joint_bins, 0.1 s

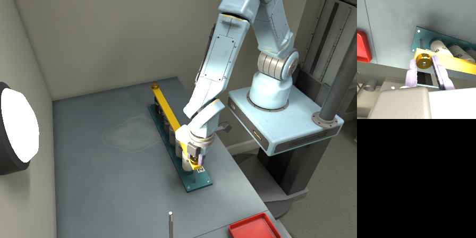R joints -25 34 7 112 -18 40 -1, 469 237 129, 0 0 -100, 47 -88 0, 29. Torso joints 502. Camera 710 698 736, -27 -71 -65, -94 35 0

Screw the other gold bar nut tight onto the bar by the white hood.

119 129 115 125 140 130 162 67 128
